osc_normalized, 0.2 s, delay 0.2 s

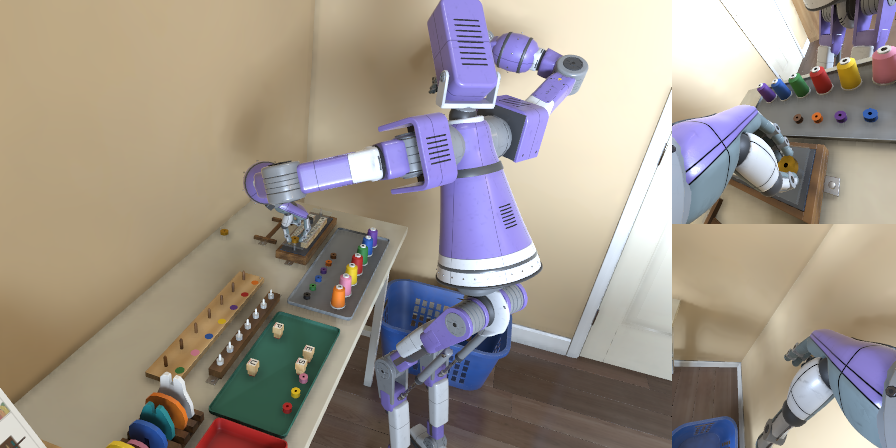R 452 -355 442, 0 0 -100, 100 0 0, 96, tips 15 -12 123, 21 106 124, 4 106 125, -13 107 122. L 384 298 73, 1 0 -100, 26 97 0, 20, tips 15 -29 124, 23 -63 125, 7 -64 125, -11 -43 56. Base. Camera -760 1061 893, 68 -55 -48, -59 -80 8

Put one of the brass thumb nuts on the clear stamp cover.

[0.000, 0.000, 0.000, 0.000, 0.000, 0.000, -1.00, 0.000, 0.000, 0.000, 0.000, 0.000, 0.000, 0.000, 0.000, 0.000, 0.000, 0.000, 0.000, -0.005, 0.000, -0.006, -0.002, 0.003, -0.660, 0.90, 0.000, 0.000, 0.000, 0.000, 0.000, 0.000, 0.000, 0.000, 0.000, 0.000, 0.000, 0.000, 0.000, 0.000, 0.000]
